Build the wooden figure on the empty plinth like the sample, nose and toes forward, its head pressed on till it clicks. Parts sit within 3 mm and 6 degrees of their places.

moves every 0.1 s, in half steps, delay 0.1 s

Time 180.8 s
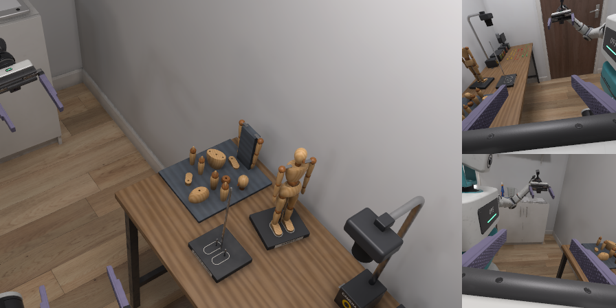C547 R449757391458521589591503542128e431795301 L398761511562530428424504436128e309795537

hold
R500496500 L500496500
R500484500e500484500 L500484500e500484500
R500470500e500470500 L500470500e500470500
R500458500e500458500 L500458500e500458500
R500450500e501450499 L500450500e501450501
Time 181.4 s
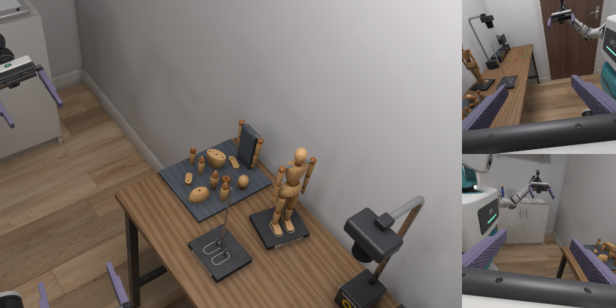C547 R449752391458521589591503542128e431792301 L398756511562530428424504436128e309791537

R500446500e501448499 L500446500e500448503
R500454500e501454499 L500454500e500454500
R500460500e500460500 L500460500e500460500
R500462500e500462500 L500462500e500462500
R500462500e500464500 L500464500e500464500
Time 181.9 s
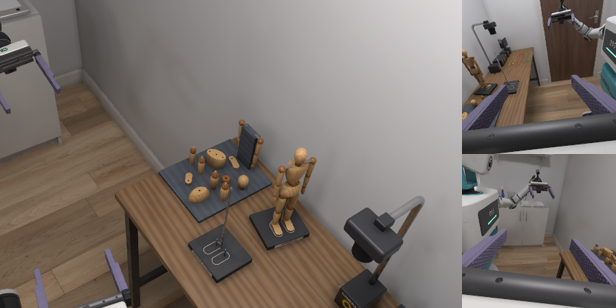C547 R449740391458521589591503542128e432779301 L398743511562530428424504436128e309779537

R500464500e500464500 L500464500e500464500
R500466500e500466500 L500464500e500464500
R500466500e500466500 L500464500e500466500
R500466500e500466500 L500466500e501466499
R500474500e497472503 L500476500e499472496
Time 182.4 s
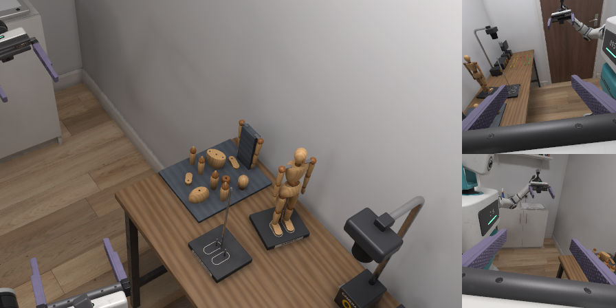C547 R449730391458521589591503542128e432769301 L398733511562530428424504436128e309769537

R500488500 L500488500
hold
hold
hold
hold
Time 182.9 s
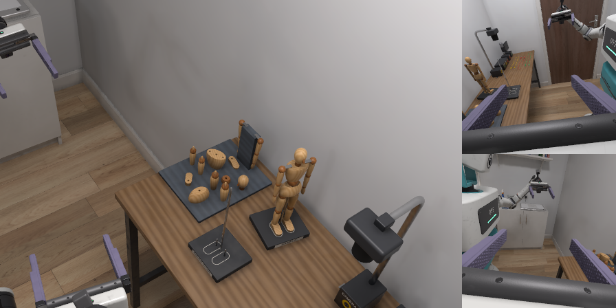C547 R449727391458521589591503542128e431765301 L398731511562530428424504436128e309765537

L500500500
B506500496
B516500488
B529499479
B541499470
B550499463
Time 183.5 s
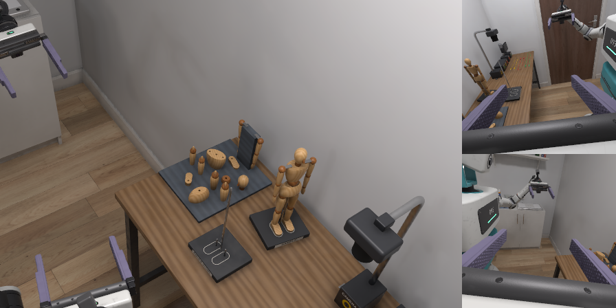C547 R454727390462521590592502539128e433765301 L406731512560530426422504438128e319765541

B557498458
L503500500 B562497455
B564497453
B564497453
R499500499 B560498456
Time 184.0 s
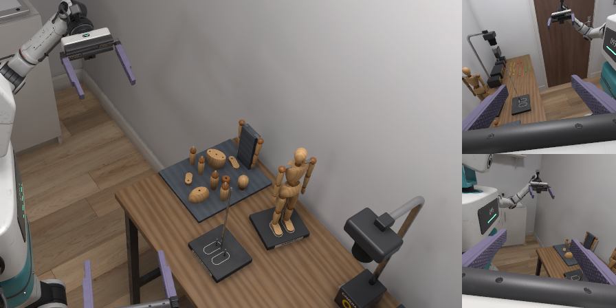C547 R479727386476521595597503524128e444765301 L452731514547530417413504452128e369765556

B555498460
B547498465
B537499472
B526499480
R496498501 B514500490
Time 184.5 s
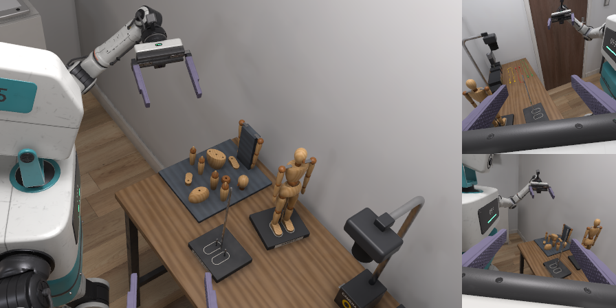C547 R501728378490521597600503509128e454765300 L492731509535530411406503465128e416765563

L496498501
hold
hold
hold
hold
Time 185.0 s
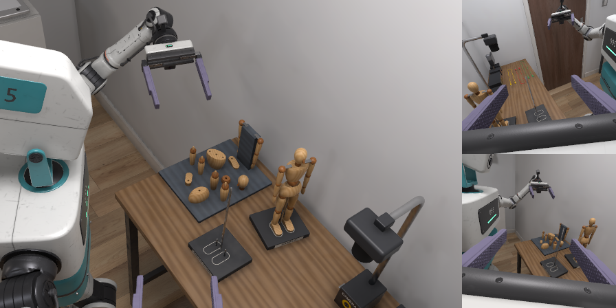C547 R502727377492521598600503508128e455765300 L496731508533530411406504466128e422765563

hold
hold
L504518513506490503500
L509542527513478507500
L513572546521462513500
L517594561529450519500
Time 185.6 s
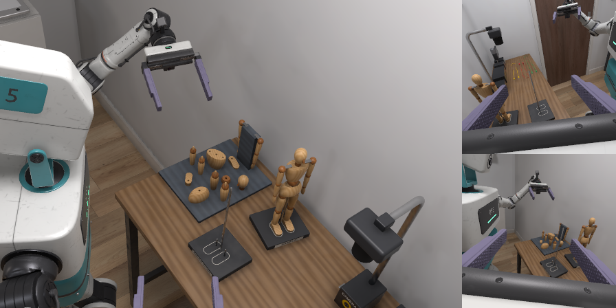C547 R503727377492521598600503508128e455765300 L497735511539535415409503459128e419766563

L517608572531444526500
L517612578529440530500
L514612578526440533500
L511608578523442533500
L507598571518448533500
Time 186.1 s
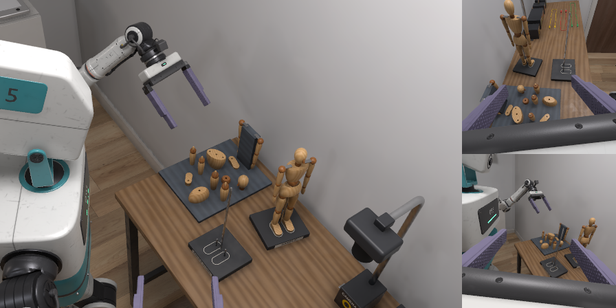C547 R503727377492521598600503508128e455765300 L501764530562565455441500419128e407774560

L505582557514456529500
L502556540508468520500
L500532523504482513500
L500514511503492506500
hold
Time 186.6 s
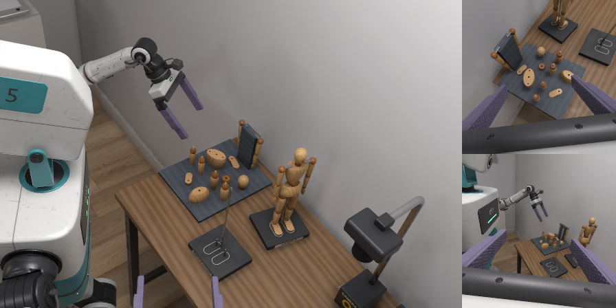C547 R503727377492521598600503508128e455765300 L502783543556581484473500404128e404771561

hold
hold
L514510500499492501500
L528522503500480503460
L542532506500472503460
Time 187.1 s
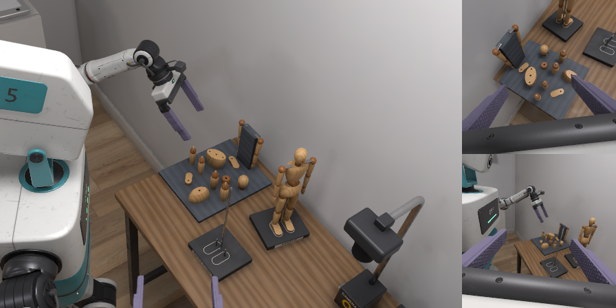C547 R503727377492521598600503508128e455765300 L504784544555582486476500403128e404770561

L549538508500466503460
L551540507500466503500e518404524
L541530505501474501500e521408519
L525520506500482500461e518456507
L518514507499486499500e521514499
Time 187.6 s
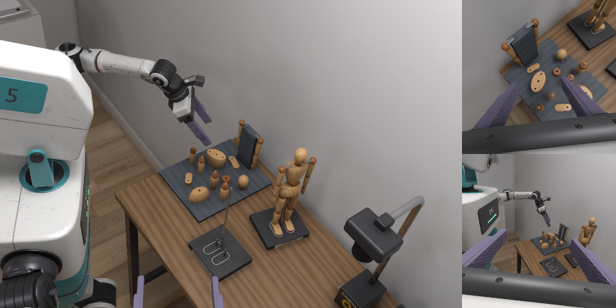C547 R503727377492521598600503508128e455765300 L516794546554584504506501400078e408751566

L518516505499486501500e527546496
L520516503499486501500e534554492
L520514503500488500500
L517516503501488501500
L518514502501486501500
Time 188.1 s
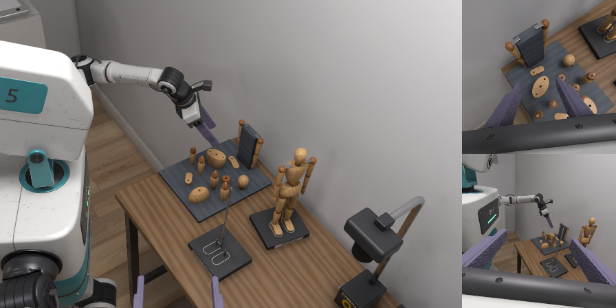C547 R503727377492521598600503508128e455765300 L520798547553584509517500401068e416760565

L518514502499486501500
L528524506499480501500
L552548511499462504500e577552468
L568564510499452504500
L559566510500462503500
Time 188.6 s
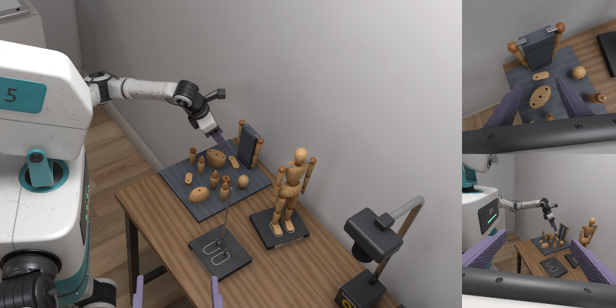C547 R502727378492521597600503508128e455765300 L530807549546586520541499409068e429771560

L537556509501478501500
L518540507
L508524506
L503512503
hold
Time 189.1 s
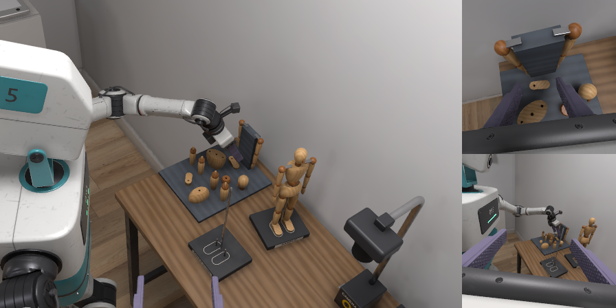C547 R503727377492521598600503508128e455765300 L538818550542587527554500416068e440779553

hold
hold
L504518504500498500497
L510536507
L514552512
L515558510
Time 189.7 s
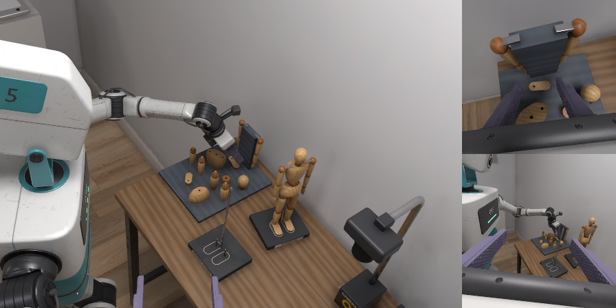C547 R503727377492521598600503508128e455765300 L539821551542587527554500416068e440780552

L513548507499498499497
L508532506
L504516504500500500497
L501506501
hold
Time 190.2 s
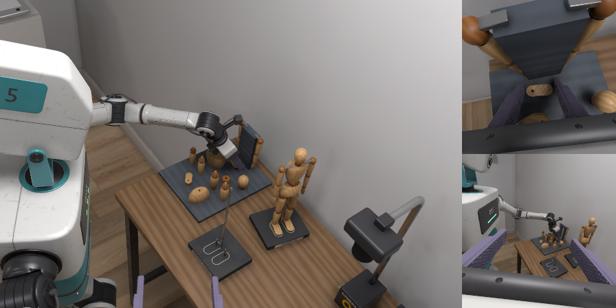C547 R503727377492521598600503508128e455765300 L542833553541587527555500417059e441783550

L500500500501500499497
hold
L500500500500500500497
hold
L500498500500500500497
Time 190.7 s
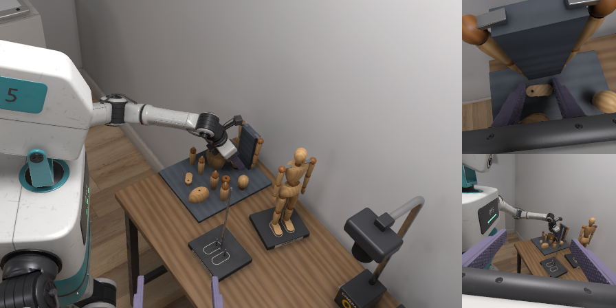C547 R503727377492521598600503508128e455765300 L542833553542586528555500417053e440783550

hold
L500496500
L500482500
L500466500
L500464500
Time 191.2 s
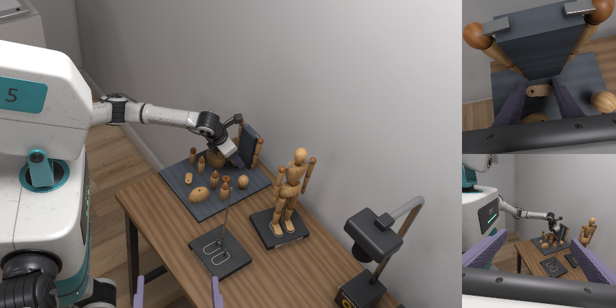C547 R503727377492521598600503508128e455765300 L542830553542586528555500417052e441783550

L500470500
L500482500
hold
hold
hold
L499482496500502500500
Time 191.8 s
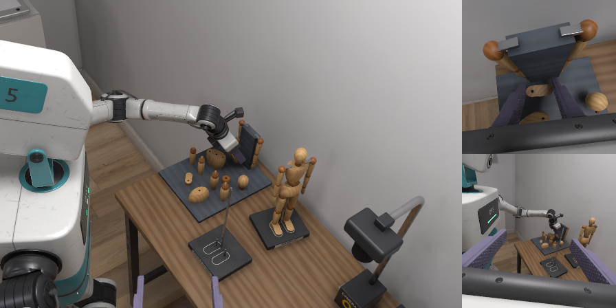C547 R503727377492521598600503508128e455765300 L542825553542587528555500417052e442781551

L497464486500508500500
L495450460500520500500
L489448430499532501500
L485448406499544501500
L482452392500552500500
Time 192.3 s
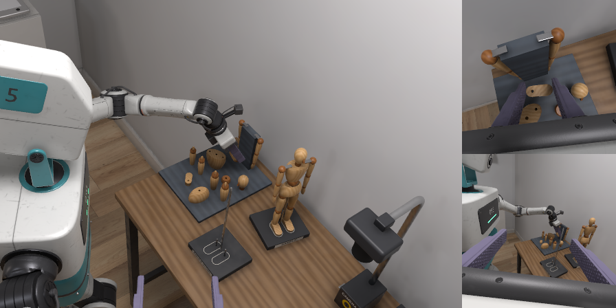C547 R503727377492521598600503508128e455765300 L540815545545587521543500410052e441778553

L481462382500556500500
L480476375499558501500
L480492372499560501500
L481502374499560501500
L481510374499558501500
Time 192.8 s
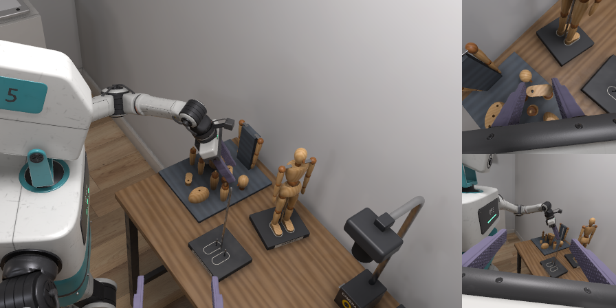C547 R503727377492521598600503508128e455765300 L535807513550587496492500400052e443777553

L480516372500558500500
L478518374500560500500
L478516377499558501500
L480516386499554501500
L481518402500548500500
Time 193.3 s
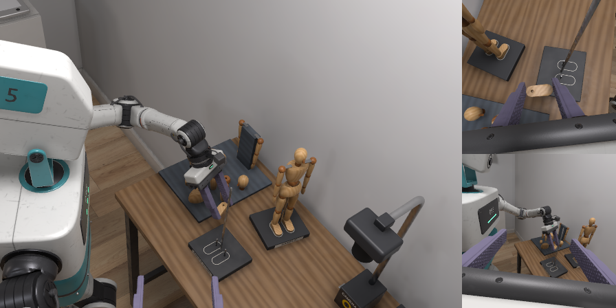C547 R503727377492521598600503508128e455765300 L530810482541587473445501416052e452781545

L487526432500532500500
L492538460499518501500e502524479
L496538484499508501500
L499528496
L499516501
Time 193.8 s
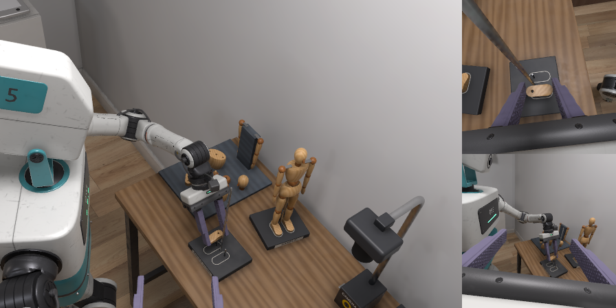C547 R503727377492521598600503508128e455765300 L526818463530587461421500438052e456786538

hold
hold
hold
L500500500499500499494
L500504500
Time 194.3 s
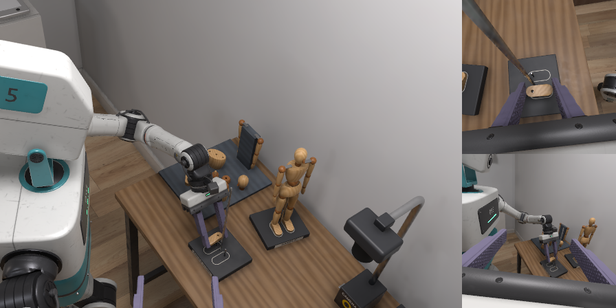C547 R503727377492521598600503508128e455765300 L526820463530587461421500438052e455786538

L499506501
L499508501
L500508500
L501506501
L500506500
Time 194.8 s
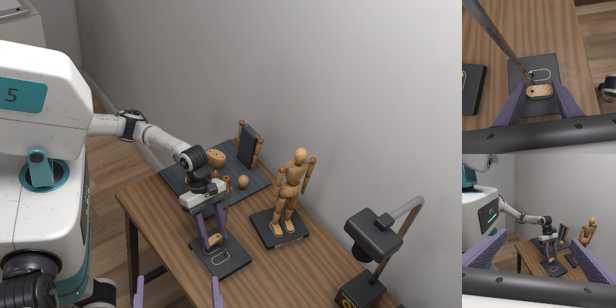C547 R503727377492521598600503508128e455765300 L526822463530587461421500438052e454787539

L500508500
L500510500
L500510500
L500510500
L500510500
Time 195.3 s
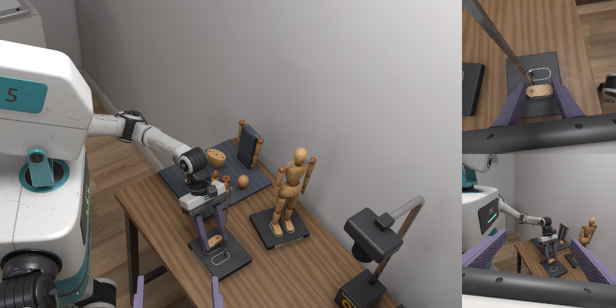C547 R503727377492521598600503508128e455765300 L526824463531587461421500438052e453788538

L500512500
L500512500
L500510500
L500510500
L500510500
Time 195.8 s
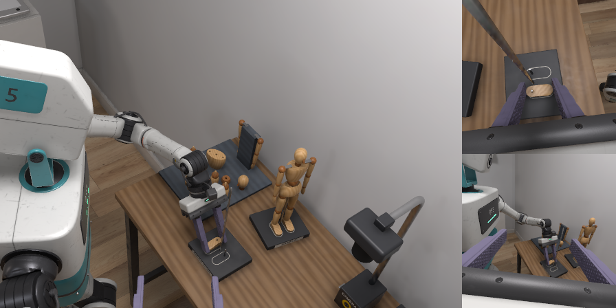C547 R503727377492521598600503508128e455765300 L526827463530587461421500438052e452789538

L500510500
L500510500
L500510500
L500508500
hold
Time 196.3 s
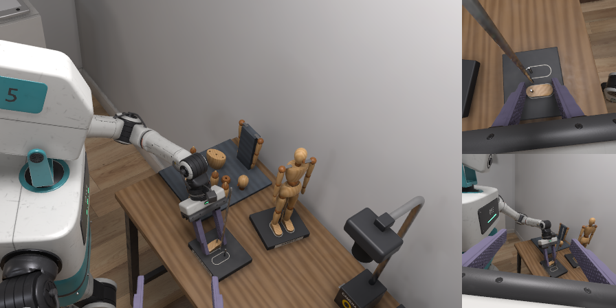C547 R503727377492521598600503508128e455765300 L526830463530587461421500438052e452789538

hold
hold
L500500500501500499514
hold
hold
hold
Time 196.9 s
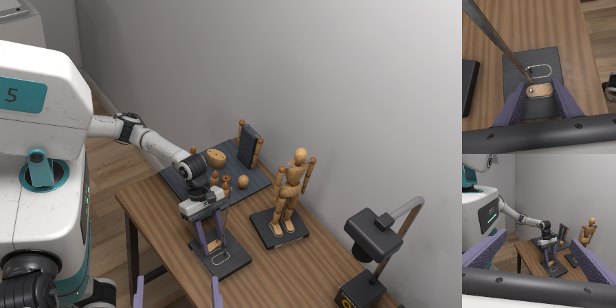C547 R503727377492521598600503508128e455765300 L526830463531587461421501438059e451790538

hold
hold
L497490506
L490472515501502501500
L481458535501510501500
L471452562504522504500
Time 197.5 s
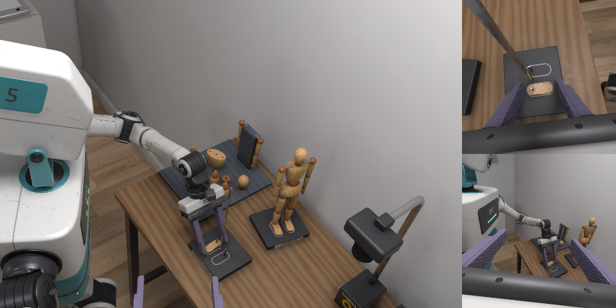C547 R503727377492521598600503508128e455765300 L525828464531587462421501439066e451788539

L463456586508536506485
L460468605511550506500
L460478619513558507500
L459480625514560506500
L459480625515562505500
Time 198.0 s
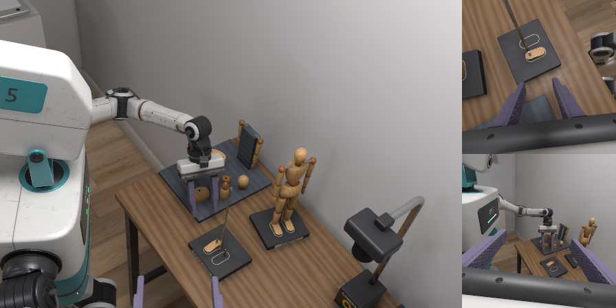C547 R503727377492521598600503508128e455765300 L517818485515591460406501466054e445776552

L459478625516562502500
L462480622516560499500
L464482615516556499500
L471496594513546499500
L482516568510532499500
